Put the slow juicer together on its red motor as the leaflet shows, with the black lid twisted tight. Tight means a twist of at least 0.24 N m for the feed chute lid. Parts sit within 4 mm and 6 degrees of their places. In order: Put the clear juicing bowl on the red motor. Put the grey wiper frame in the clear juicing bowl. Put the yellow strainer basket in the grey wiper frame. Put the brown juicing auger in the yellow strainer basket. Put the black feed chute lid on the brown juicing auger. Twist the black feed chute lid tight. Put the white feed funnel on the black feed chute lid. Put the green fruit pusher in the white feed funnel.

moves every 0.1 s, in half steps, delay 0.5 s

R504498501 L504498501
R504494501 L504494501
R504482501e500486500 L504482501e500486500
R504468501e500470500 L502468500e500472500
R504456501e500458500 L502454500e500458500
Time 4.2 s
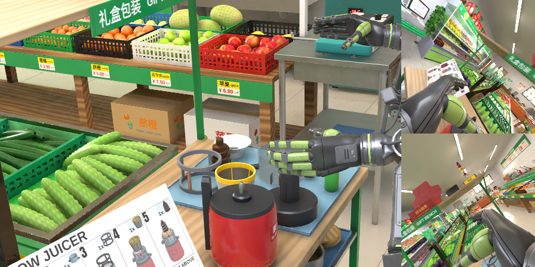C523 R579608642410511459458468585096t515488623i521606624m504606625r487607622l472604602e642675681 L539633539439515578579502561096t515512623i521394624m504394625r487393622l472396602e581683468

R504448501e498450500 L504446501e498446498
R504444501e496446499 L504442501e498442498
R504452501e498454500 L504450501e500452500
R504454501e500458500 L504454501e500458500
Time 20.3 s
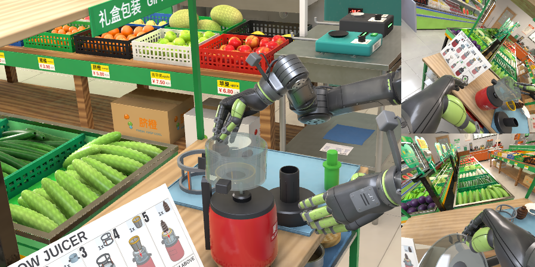C523 R504651590451572451437510577000t515540624i521550625m504551625r488548621l472549609e569659651 L551641497494545589591467523096t515512623i521394624m504394625r487393622l472396602e610678444

R501506506498484491500
R501512506498482491500
R503524505499488494500
R503536503
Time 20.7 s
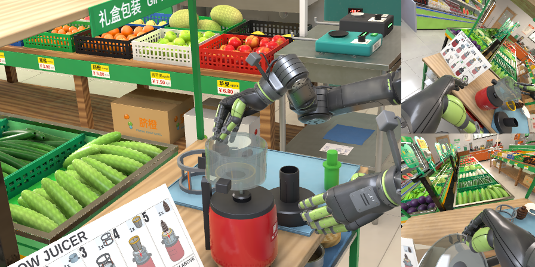C523 R504651590452572451437510577000t515540624i521550625m504551625r488548621l472549609e569659651 L551641497494545589591467523096t515512623i521394624m504394625r487393622l472396602e610678444

R504542501
R502540500
R503536503e514516509
R503530505
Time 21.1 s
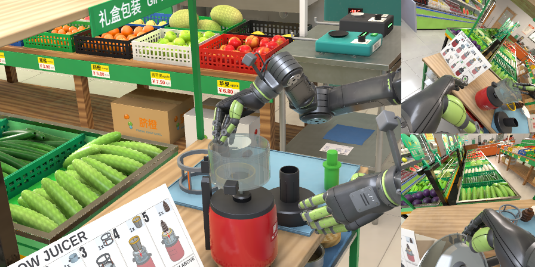C523 R504654591461574446429514569000t515540624i521550625m504551625r488548621l472549609e572660653 L551641497494545589591467523096t515512623i521394624m504394625r487393622l472396602e610678444

R503522505
R503514503
R503504503
hold
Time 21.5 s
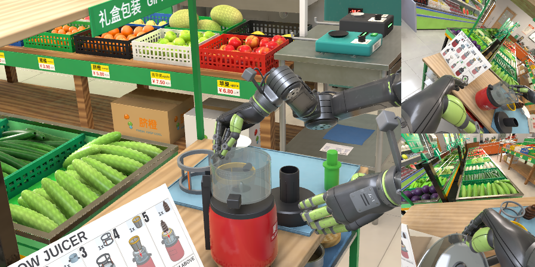C523 R504663590462575446429514569000t515540624i521550625m504551625r488549622l472549609e574665654 L551641497494545589591467523096t515512623i521394624m504394625r487393622l472396602e610678444

hold
Rt504523490i498487494m501494497r500498499
Rt499500500i500499500m500499500r500499500
R503498505t500498500i501502500m500502500r500502500l500502500
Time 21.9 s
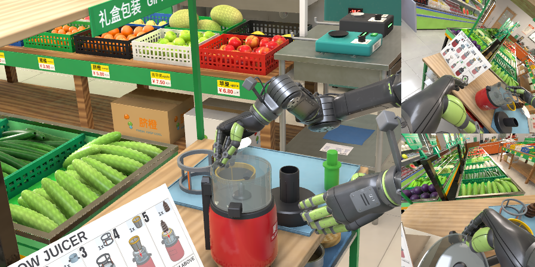C523 R504667590461574446429514569000t515540624i521550625m504551625r488549622l472549609e576667655 L552641497494545589591467523096t515512623i521394624m504394625r487393622l472396602e610678444

R503496505t500497500i502505500m499505500r500505500l499504500
R502486502t500491500i501513500m500513500r499516500l500513500
R501470506t500478499i501526498m500520500r500527501l499524501
R497446524t501475499i500520500m500522500r500521500l501527500
R491432547502500500500t500486500i500516500
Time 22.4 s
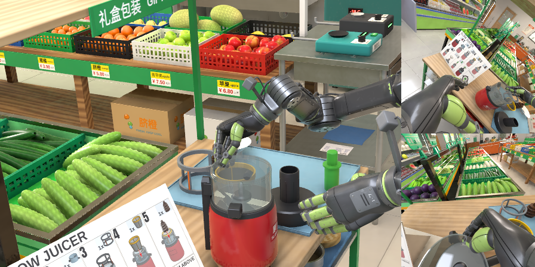C523 R504667590461574446429514569000t514538625i519551626m504551625r488549622l472549609e576667655 L551641497494545589591467523096t515512623i521394624m504394625r487393622l472396602e610678444

R483444576507498497500t500496500r500506499l501510499
R476468597512496494500
R473490609513496495500l500501500e524472547
R473506611513498495500t500501500e529478545
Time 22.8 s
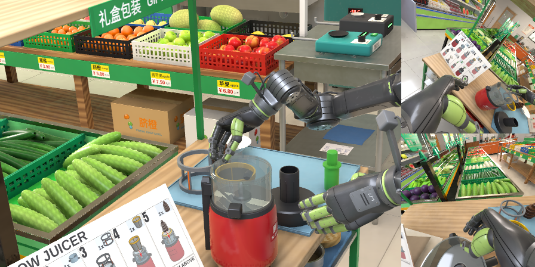C523 R503661593461575446429514569037t515519624i521572625m504570625r488572622l471571610e575664656 L551641497494545589591467523096t515512623i521394624m504394625r487393622l472396602e610678444

R473518609512498494500r500501500
R474524605511498496500
R475532603511498496500
R475538603512498494500
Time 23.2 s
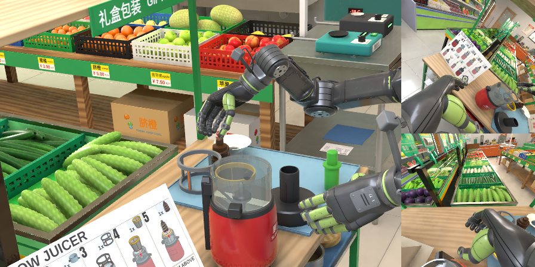C523 R499654609464579450429511569048t515515624i521578625m504578625r488578621l472581609e576658661 L552641497494545589591467523096t515512623i521394624m504394625r487393622l472396602e610678444

R475544601512498494500
R476546599513498497500
R476552595513498497500
R479556592513498497500e505500505
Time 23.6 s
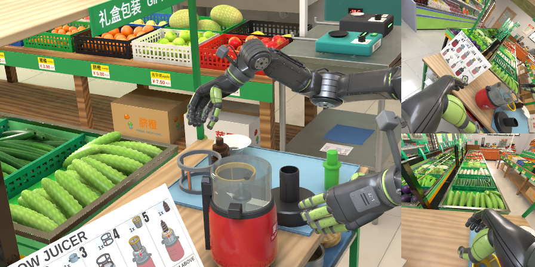C523 R492659631469584457427508568048t515515624i521578625m504578625r488579621l472581609e582655670 L552641497494545589591467523096t515512623i521394624m504394625r487393622l472396602e610678444

R480562588511498496500e502498502
R479562585511498496500
R480564580511498496500
R482560570511498496500
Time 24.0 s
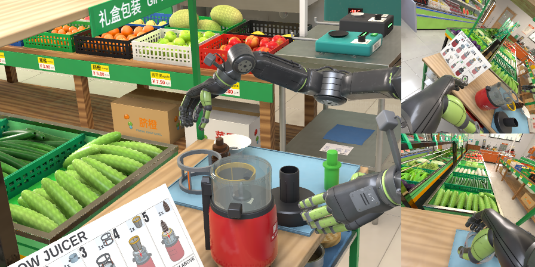C523 R485670656474590464426505567048t515515624i521578625m504578625r488579621l472581609e586655674 L552641498494545589591467523096t515512623i521394624m504394625r487393622l472396602e610678444

R489542549509500498500
R494522527506500499500
R497510512
R499502504
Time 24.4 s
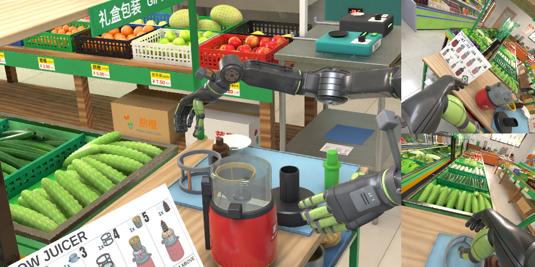C523 R481682672477593470425502566048t515515624i521578625m504578625r488579621l472581609e586655674 L552641498494545589591467523096t515512623i521394624m504394625r487393622l472396602e610678444

hold
hold
R502498498
hold
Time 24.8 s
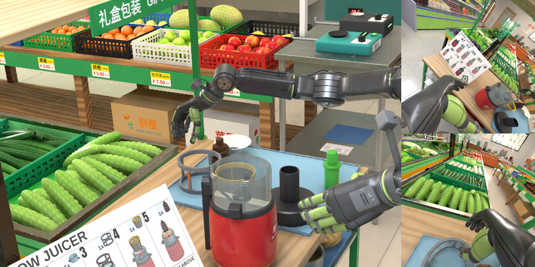C523 R478691682479595475424500565048t515515624i521578625m504578625r488579621l472581609e583656671 L551641498494545589591467523096t515512623i521394624m504394625r487393622l472396602e611678444

hold
hold
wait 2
R500498498
R501498496
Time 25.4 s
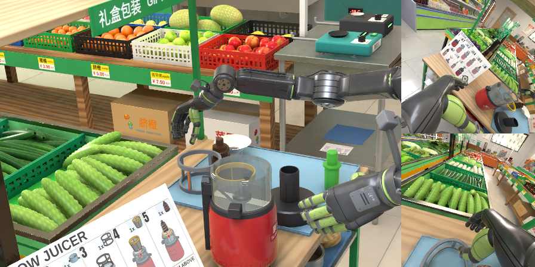C523 R478691682479595475424500565048t515515624i521578625m504578625r488579621l472581609e583656671 L552641498494545589591467523096t515512623i521394624m504394625r487393622l472396602e611678444

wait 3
R502506498t500505500i500495500m500496500r500495500l500495500
R501516496
R501526494t500505500i500495500m500496500r500495500
R501532496t500504500i500495500m500496500r500495500l500495500
R501534496t500504500i500495500m500496501r500495500l500495500
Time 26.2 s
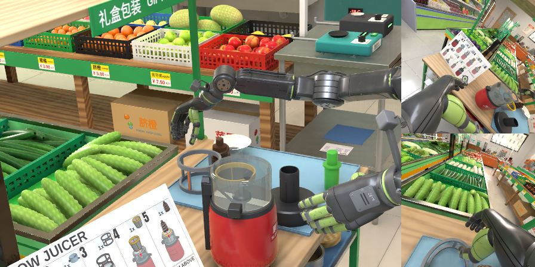C523 R478692682479595475424500565048t515515624i521578625m504578625r488579621l472581609e583656671 L552641498494545589591467523096t515512623i521394624m504394625r487393622l472396602e611678444

R500530498t500504500i500495500m500496501r500495500l500495500
R502524498t500504500i500495500m500495500r500495500l500495500
R502518498t500504500i500495500m500494500r500495500l500495500
R502510500t500504500i500495500m500494500r500495500l500495500
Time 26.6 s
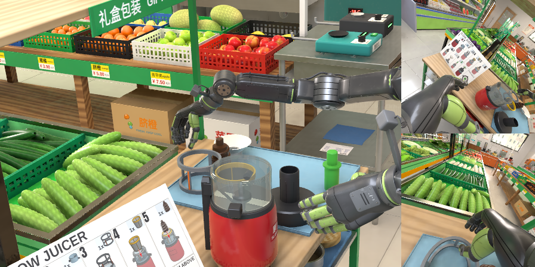C523 R478696681479595475424500565038t515520624i521573625m504574625r488574621l472576609e583657670 L552641498494545589591467523096t515512623i521394624m504394625r487393622l472396602e611678444

R502502500t500505500i500494500m500495500r500495500l500495500
Rt500505500i500494500m500494500r500495500l500494500
Rt500505500i500494500m500494500r500495500l500494500
Rt500505500i500494500m500494500r500495500l500494500
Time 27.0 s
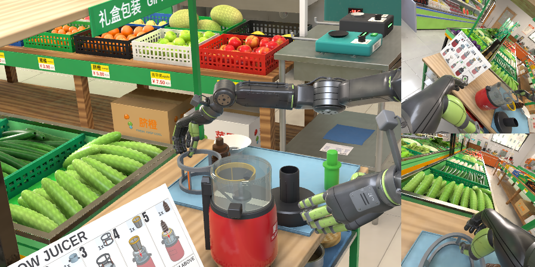C523 R477703680479595475424500565026t515525624i521566626m504567625r488567621l472569609e583660669 L552641498494545589591467523096t515512623i521394624m504394625r487393622l472396602e611678444

Rt500505500i500494500m500494500r500495500l501494500
Rt500505500i500494500m500494500r500495500l501494500
Rt500505500i500499500m500494500r500495500l500495500
Rt500505500i500501499r500495500
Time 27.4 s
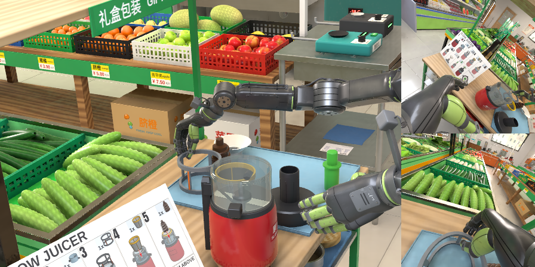C523 R477704680479595475424500565015t515530624i521560626m504561626r488561622l472563609e583661668 L552641498494545589591467523096t515512623i521394624m504394625r487393622l472396602e611678444

Rt500509497i499493497m501497498r500492500l500494500
Rt503526488i499483493m501492495
Rt505539477i498476489m501488492
Rt506542474i498475487m501487492r501494497
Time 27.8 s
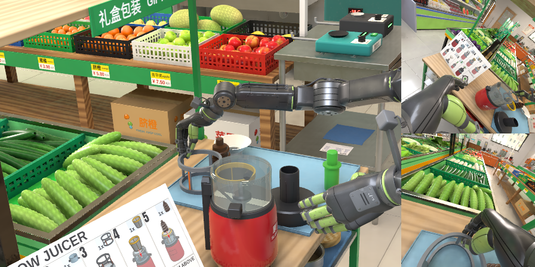C523 R477703680479595475424500565004t515535625i521554626m503554626r488555622l473555609e583660668 L551641498494545589591467523096t515512623i521394624m504394625r487393622l472396602e611678444

Rm502486493r501493496
R502494500i497474487
R502484500t505540476r501496498
R502468498500498500500i498473486m496486492
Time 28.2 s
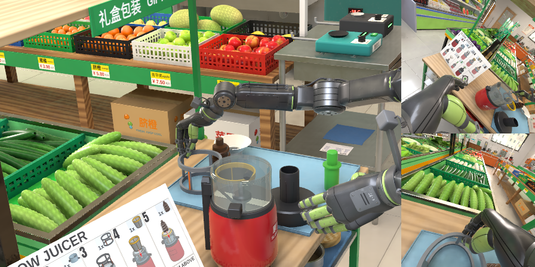C523 R477704680479595475424500565000t516538624i523553625m503553626r487548622l472549610e583661668 L552641498494545589591467523096t515512623i521394624m504394625r487393622l472396602e611678444

R501440494500496500500
R503416488500494500500
R501400480500492500500
R499396469500492500500e487456505
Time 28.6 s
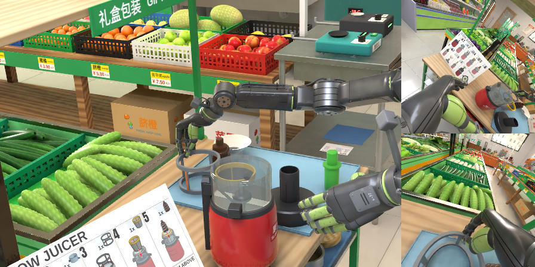C523 R477703680479595475424500565000t517538624i521553626m509552625r487545620l472549609e583660668 L552641498494545589591467523096t515512623i521394624m504394625r487393622l472396602e611678444

R496398454500492500500
R496406446500492500500
R494412435500492500500
R494416429500492500500
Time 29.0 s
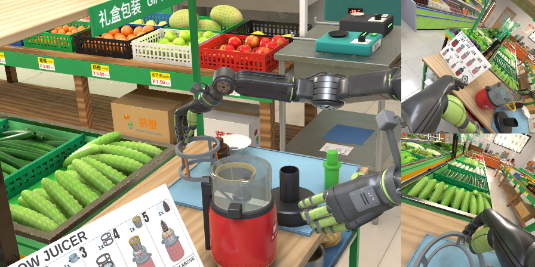C523 R477690679479595475422500563000t516538624i521553626m506552625r488545620l472549609e583657670 L551641498494545589591467523096t515512623i521394624m504394625r487393622l472396602e611678444

R493424421500492500500
R493430414500492500500
R494436410500492500500
R494438408498492500500
